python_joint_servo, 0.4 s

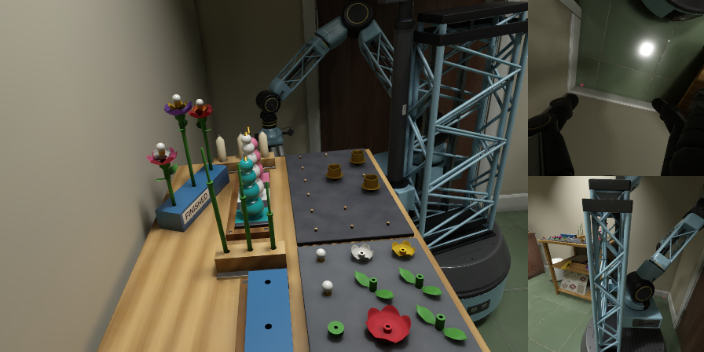R joints -14 37 56 113 141 -49 97, 379 504 520, 0 4 -100, -99 11 1, 129, tips 0 -77 175, 30 125 157, 0 75 179, -30 125 157. Torso joints 34. Base. Camera -1074 951 1252, 86 -24 -46, -32 -94 -10
arm.servo_j([-0.251, 0.639, 0.969, 1.977, 2.460, -0.857, 1.698])
arm.gripper.move(0.129)
arm.move_thumb(0.000, -0.077, 0.175)
arm.move_index(0.030, 0.125, 0.157)
arm.move_middle(0.000, 0.075, 0.179)
arm.move_ring(-0.030, 0.125, 0.157)
torso.move(0.034)
base.move(0.000, 0.000, 0.000)

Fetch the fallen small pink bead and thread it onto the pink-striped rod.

arm.servo_j([-0.327, 0.788, 0.837, 1.924, 2.319, -0.723, 1.740])
arm.gripper.move(0.130)
arm.move_thumb(0.000, -0.078, 0.175)
arm.move_middle(0.000, 0.075, 0.178)
arm.move_ring(-0.030, 0.124, 0.157)
